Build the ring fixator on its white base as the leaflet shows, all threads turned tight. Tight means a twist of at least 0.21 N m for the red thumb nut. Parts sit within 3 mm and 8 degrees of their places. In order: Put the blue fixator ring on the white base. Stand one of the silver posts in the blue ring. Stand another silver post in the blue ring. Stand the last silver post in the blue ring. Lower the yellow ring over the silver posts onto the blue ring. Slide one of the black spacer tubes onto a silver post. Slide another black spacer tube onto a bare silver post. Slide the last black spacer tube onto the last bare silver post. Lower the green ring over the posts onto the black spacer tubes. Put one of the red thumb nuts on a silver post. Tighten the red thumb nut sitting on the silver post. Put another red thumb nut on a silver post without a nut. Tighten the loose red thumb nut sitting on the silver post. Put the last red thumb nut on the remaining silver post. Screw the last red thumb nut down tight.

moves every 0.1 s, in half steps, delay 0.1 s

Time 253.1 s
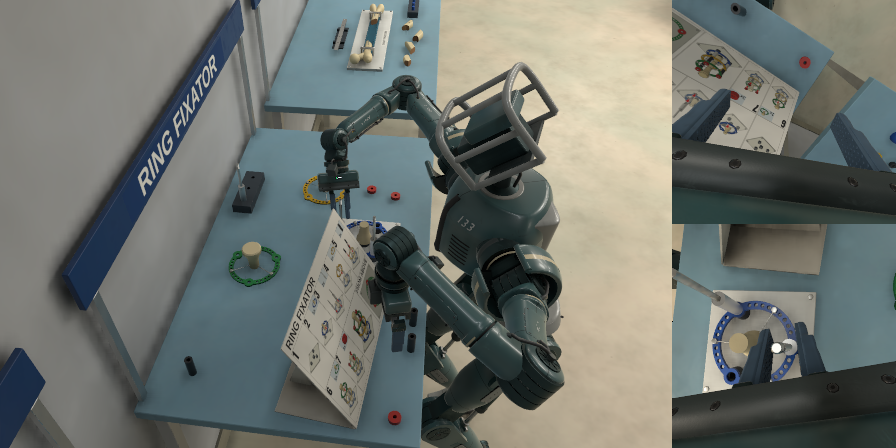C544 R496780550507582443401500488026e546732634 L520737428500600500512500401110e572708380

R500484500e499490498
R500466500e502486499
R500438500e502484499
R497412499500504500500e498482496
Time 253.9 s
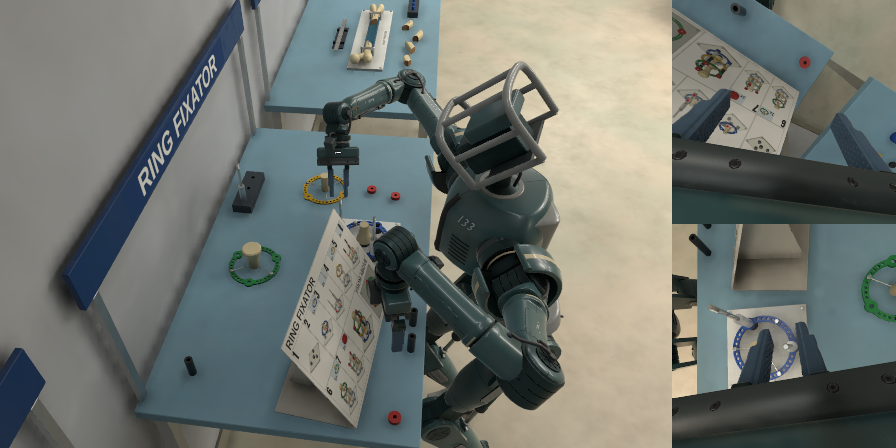C544 R494754551495582443400500509026e548726634 L521737428500600500512500401110e572708380

R439446530500546500500
R427466537500546500500
R414488547498550501500
R403504554498554501500e491488493
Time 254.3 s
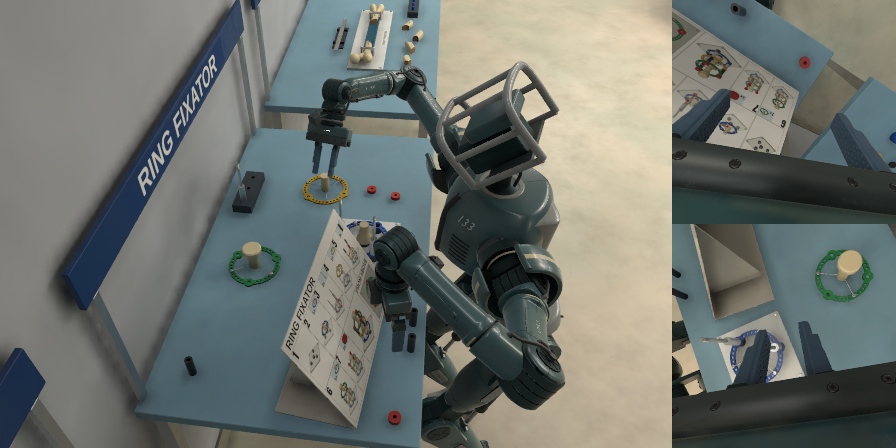C544 R480744558476582448409500542032e546723633 L520737428500600500512500401110e572708380

R400518557500554500500e487484490
R400522557500556500500
R401526559501558502500
R401528559501558502500
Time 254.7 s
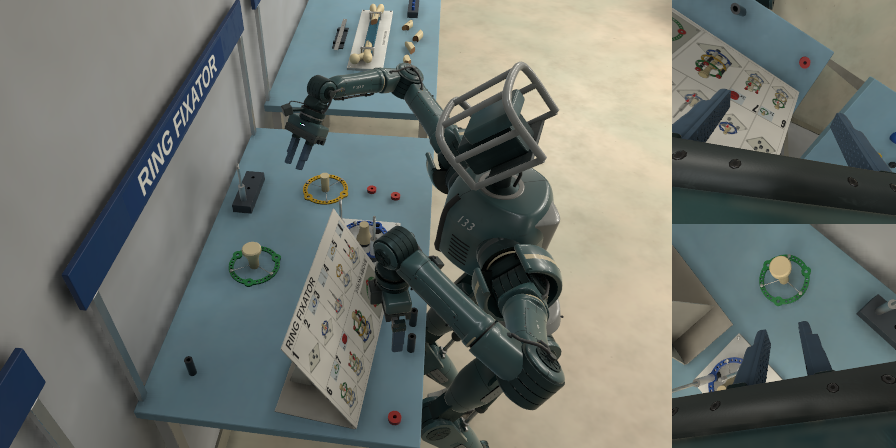C544 R459747570458582461434501575032e542720631 L521737428500600500512500401110e572708380

R401528559501556502500
R402528561502556499500
R404528560502558499500
R404526560501558502500e448476455
